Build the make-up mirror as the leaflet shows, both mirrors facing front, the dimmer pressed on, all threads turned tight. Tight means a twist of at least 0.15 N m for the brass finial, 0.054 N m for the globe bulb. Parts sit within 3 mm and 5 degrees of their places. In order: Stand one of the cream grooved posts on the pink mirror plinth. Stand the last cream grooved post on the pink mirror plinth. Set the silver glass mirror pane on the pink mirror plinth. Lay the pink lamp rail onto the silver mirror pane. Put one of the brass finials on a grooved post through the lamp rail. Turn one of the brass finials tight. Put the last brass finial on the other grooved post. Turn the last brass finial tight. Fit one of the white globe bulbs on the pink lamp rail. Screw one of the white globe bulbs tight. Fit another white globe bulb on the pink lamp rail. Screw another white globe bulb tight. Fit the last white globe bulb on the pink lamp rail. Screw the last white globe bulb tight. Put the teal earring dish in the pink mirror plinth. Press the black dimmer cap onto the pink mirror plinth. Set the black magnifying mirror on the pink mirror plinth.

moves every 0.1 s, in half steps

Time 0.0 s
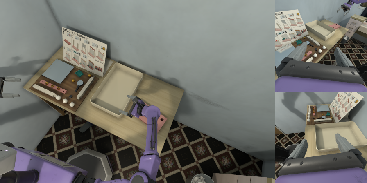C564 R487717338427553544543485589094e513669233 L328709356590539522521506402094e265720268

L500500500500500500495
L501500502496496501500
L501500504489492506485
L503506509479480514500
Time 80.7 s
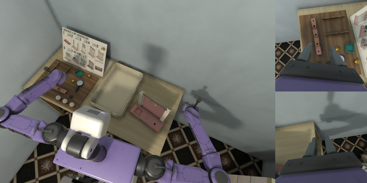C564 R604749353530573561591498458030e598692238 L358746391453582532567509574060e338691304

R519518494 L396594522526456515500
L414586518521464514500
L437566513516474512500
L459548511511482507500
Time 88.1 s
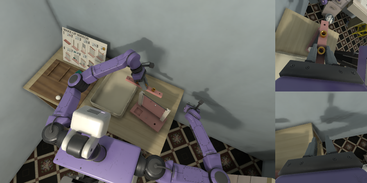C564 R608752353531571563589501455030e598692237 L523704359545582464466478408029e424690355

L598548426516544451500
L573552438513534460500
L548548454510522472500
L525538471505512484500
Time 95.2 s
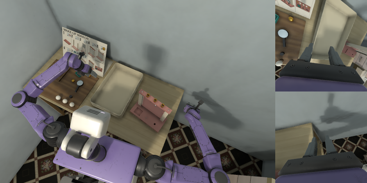C564 R608752353531571563589501455030e598692237 L428726393535593512591470471054e351695329

L365566550480434510500
L369572549481434512500
L371574548483434514500
L374582545481436514500
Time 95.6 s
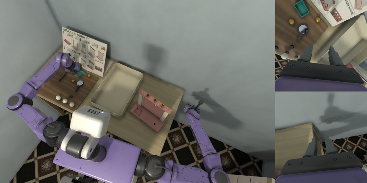C564 R608752353531571563589501455030e598692237 L402740403522597512595476518054e348695325

L378586544481436514500
L383594540482438516500e513524515
L392598538483440518500
L407598531483446520500
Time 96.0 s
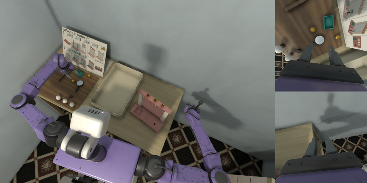C564 R608752353531571563589501455030e598692237 L382757410510599506583488554054e349698326

L424588526484454517500
L447568517488466514500
L468548510493478511500
L485526505498488507500
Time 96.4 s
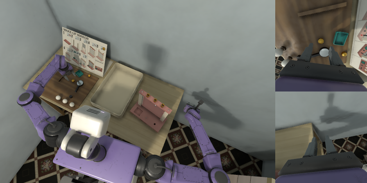C564 R608752353531571563589501455030e598692237 L372768413502600500572499570054e354702331

hold
hold
hold
hold
L501510502
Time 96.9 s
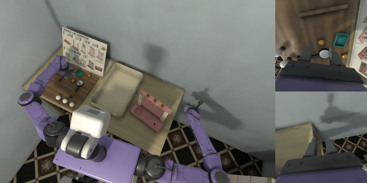C564 R608752353531571563589501455030e598692237 L372769413500600501570499571054e354703332

L500522500498502501500
L500540500
L500552500
L500558500
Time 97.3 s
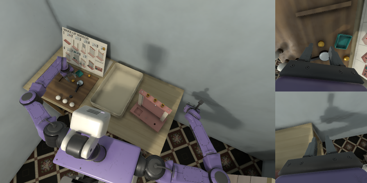C564 R608752353531571563589501455030e598692237 L372775413500600500571500571054e356705333

L500554500
L500542500
L500528500
hold
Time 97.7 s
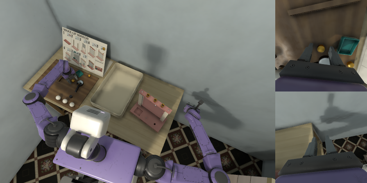C564 R608752353531571563589501455030e598692237 L372782413500600499570500571054e357707333

hold
hold
L501500502500500500465
hold
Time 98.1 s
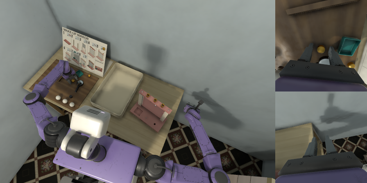C564 R608752353531571563589501455030e598692237 L372784413500600500571500571039e358708334

hold
hold
hold
L500500500500500500493
L500500500500500500504
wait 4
L500492500
L500482500
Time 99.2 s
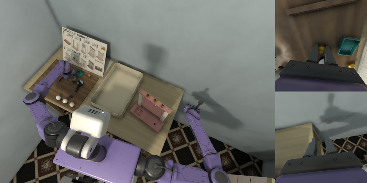C564 R608752353531571563589501455030e598692237 L372783414500600500571500571024e358708334

L502460499504498499500
L506438498508496498500
L514408498513490494500
L524386497518486490500e460468460
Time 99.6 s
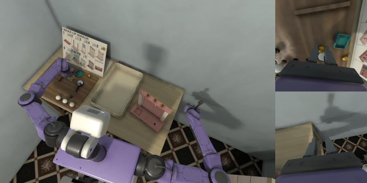C564 R608752353531571563589501455030e598692237 L373771414502600505568495573024e354704331

L538370494526478488500
L550362491531474484500
L564360489534472481500
L574362483535472479500
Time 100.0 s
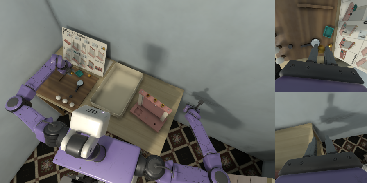C564 R608752353531571563589501455030e598692237 L382747412509597525555475580024e346696322

L588370479535470477500
L597378476532470475500
L607388473530470474500
L615398471527472473500
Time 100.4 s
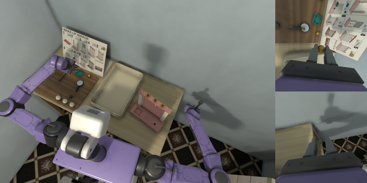C564 R608752353531571563589501455030e598692237 L399726407515588545534452581024e342690316

L622408467523472472500
L627416463519472473500
L634426459515472472500
L638436457511474474500
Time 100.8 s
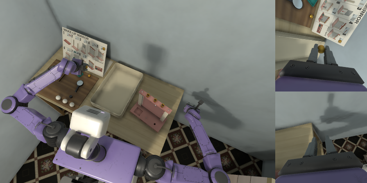C564 R608752353531571563589501455030e598692237 L419713402519580557514440579024e345691320

L641448456507474475500e555508583
L641456454503474476500e575502594
L642466452497474478500e591496599
L643474449492474480500e609494600
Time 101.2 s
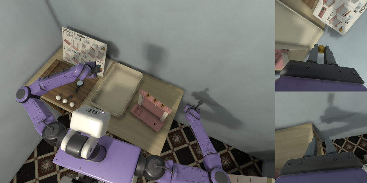C564 R608752353531571563589500455030e598692237 L447704393521575562490438578024e357692336

L645482449488474481500e628494596
L647490446482474483500
L646498444478474484500
L645506442472472485500
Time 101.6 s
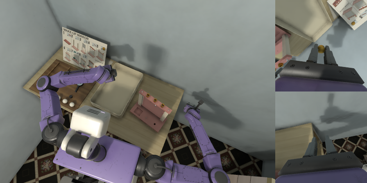C564 R608752353531571563589500455030e598692237 L469702385520579558473448581024e380690352

L644516443465468490500
L643524441458466492500
L639534440451462496500
L632542438446458500500
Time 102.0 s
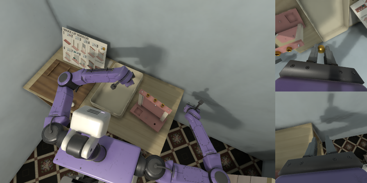C564 R608752353531571563589501455030e598692237 L494706374513590541454469583024e409686357

L616548443442456503500
L597550449443458505500
L570548462450466507500
L546542473462474505500
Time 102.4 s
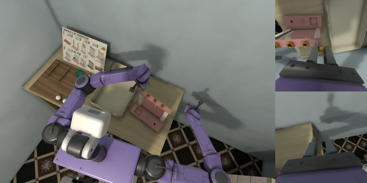C564 R608752353531571563589501455030e598692237 L513715365502599511433494574024e433688353

L523532487478486503500
L508524493490492501500
L502516499496498499500
hold
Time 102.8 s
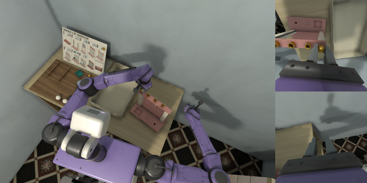C564 R608752353531571563589501455030e598692237 L516720363500600500428500570024e437691351

L500504500
hold
hold
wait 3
L498502501501496502500
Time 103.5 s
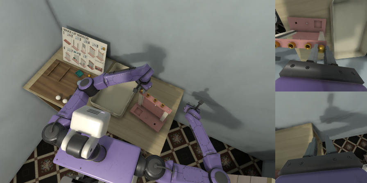C564 R608752353531571563589501455030e598692237 L516720363501600500429500570024e437691351

L499506503501492502500
L499508503501488502500
L500510500500490500500
L500510500500492500500
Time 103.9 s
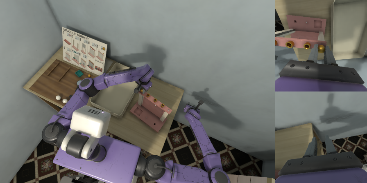C564 R608752353531571563589501455030e598692237 L516721364500600500425500566024e437692351

L500512500500494500500
L500512500
L500512500500496500500
L499510498500496500500
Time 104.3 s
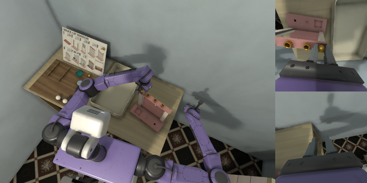C564 R608752353531571563589501455030e598692237 L516723364500600500423500564024e437694351

hold
hold
hold
hold
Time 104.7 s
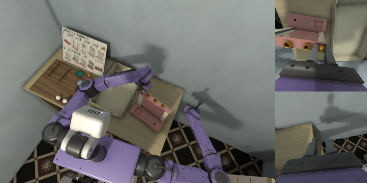C564 R608752353531571563589501455030e598692237 L516724363500600500422500563024e437694351

L500502500500544500500
L500502500500588500500
L500502500500622500500e495484504
L499502503498630501500
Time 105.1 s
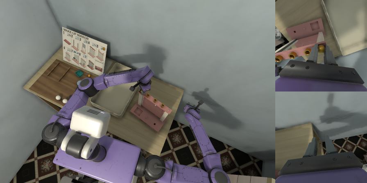C564 R608752353531571563589501455030e598692237 L516724363500600501462499593024e436692351

L499502503498630501500
L499502503498630501500
L500502500500630500500
L500502500500630500500
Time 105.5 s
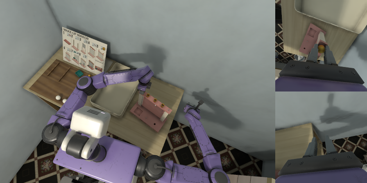C564 R608752353531571563589501455030e598692237 L516724364500600500540500592024e435688352

L500502500500632500500
L498502501500630500500
L498502501501630502500
L498502501501630502500
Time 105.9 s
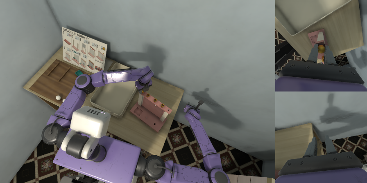C564 R608752353531571563589501455030e598692237 L516724363500600500593500536024e434684352

L500502500501632502500
L500502500498632501500
L498502501498630501500
L498502501498630501500
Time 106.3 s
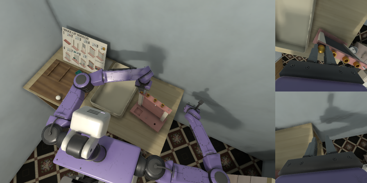C564 R608752353531571563589501455030e598692237 L516724363500600500591500458024e434679352

L500502500501630502500
L500502500501630502500
L500502500500630500500
L499502503500632500500e502490499
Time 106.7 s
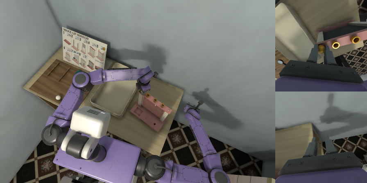C564 R608752353531571563589501455030e598692237 L516724363500600500534500406024e433676351

L499502503500632500500
L500502500500632500500
L500502500500630500500
L500502500501630502500
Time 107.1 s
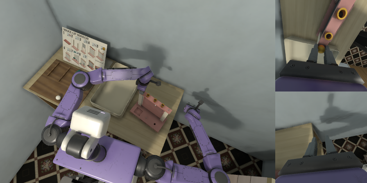C564 R608752353531571563589501455030e598692237 L516724363500600500456500410024e433674351

L500502500501630502500
L500502500501630502500
L500502500498632501500
L498502501498632501500
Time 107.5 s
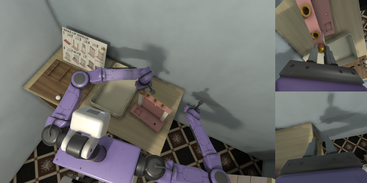C564 R608752353531571563589501455030e598692237 L516724363500600501409500459024e433671350

L498502501498632501500
L498502501501630502500
L500502500501630502500
L500502500501624502500
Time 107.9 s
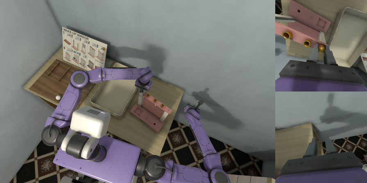C564 R608752353531571563589501455030e598692237 L516724363500600500411500546024e433669349

L498502501501586502500
L498502501501544502500
hold
hold
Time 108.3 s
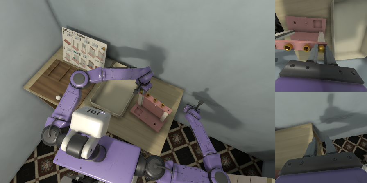C564 R608752353531571563589501455030e598692237 L516724363500600500428500569024e433668349

hold
L500500500500500500500
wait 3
L498500501500500500510
L498500501500500500509
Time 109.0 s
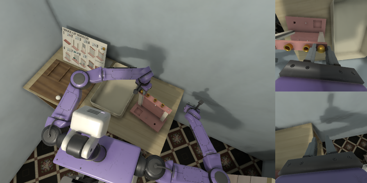C564 R608752353531571563589501455030e598692237 L516724363500600500428500569034e433668349

L498500501500496500500
L500500500500462500500
L500502500500418500500
L500502500500384500500
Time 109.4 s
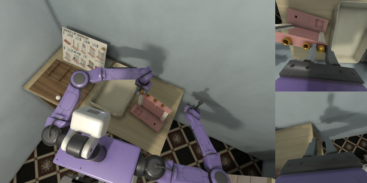C564 R608752353531571563589501455030e598692237 L516724363500600500411500546033e433668349

L500502500500370500500
L500500500502368499500
L500500500502366499500
L500498500502366499500
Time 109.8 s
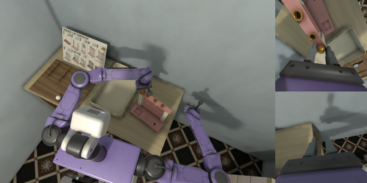C564 R608752353531571563589501455030e598692237 L516725364500600501405500468033e433670349

L500500500500366500500
L498500501500368500500
L498500501500368500500
L500500500501368497500
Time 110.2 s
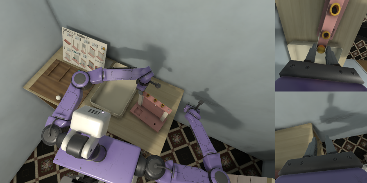C564 R608752353531571563589501455030e598692237 L516725364499600500458500409033e434671350

L500500500502366499500e497520505
L499500498502366499500
L500500500500366500500
L500500500500368500500
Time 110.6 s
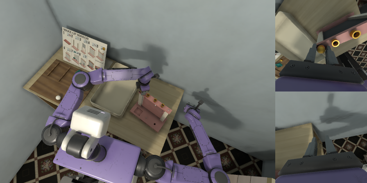C564 R608752353531571563589501455030e598692237 L516724364500600500537500407033e433674351

L500500500500368500500
L499500498502368499500
L500500500502368499500
L500500500502366499500
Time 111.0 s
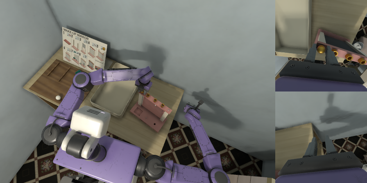C564 R608752353531571563589501455030e598692237 L516725364500600500593500462033e433677351

L500500500500366500500
L499500498500366500500
L500500500500370500500
L500500500502404499500
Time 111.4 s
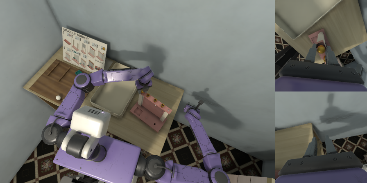C564 R608752353531571563589501455030e598692237 L516724364500600500591500541033e434680352

L500500500500448500500
hold
L498500501500496500486
hold
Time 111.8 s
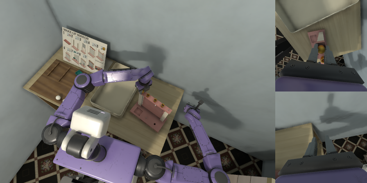C564 R608752353531571563589501455030e598692237 L516725363500600500585500553024e434681352

hold
hold
L500500500500504500493
L500500500500538500504e500502500
L500500500500582500500
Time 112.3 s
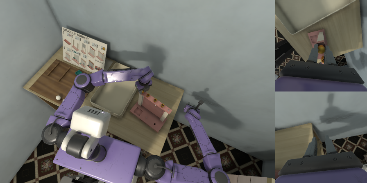C564 R608752353531571563589501455030e598692237 L516725364500600500590500543023e434681352

L498500501500616500500
L498500501500630500500
L500500500500632500500
L500500500501634502500
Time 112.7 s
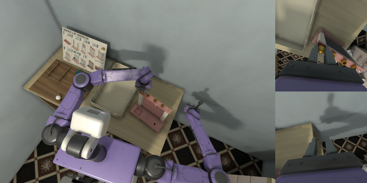C564 R608752353531571563589501455030e598692237 L516725364500600500597500477023e433678352

L500500500501634502500
L498500501500634500500
L498500501500634500500
L498500501500634500500
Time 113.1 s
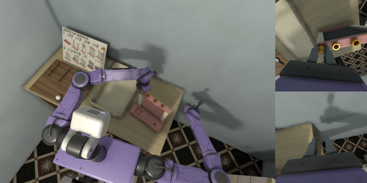C564 R608752353531571563589501455030e598692237 L516725364500600500541500409023e433675351

L500500500501634502500
L500500500501634502500
L500500500501634502500
L498500501498634501500
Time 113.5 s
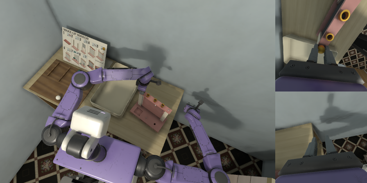C564 R608752353531571563589501455030e598692237 L516725363500600500471500404023e433672350

L498500501498634501500
L498500501500634500500
L500500500501634502500
L500500500501634502500
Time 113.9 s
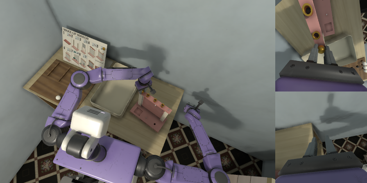C564 R608752353531571563589501455030e598692237 L516725363500600500407500464023e433670350

L500500500501634502500
L498500501499632503500e501496497
L498500501499626503500
L498500501501618502500
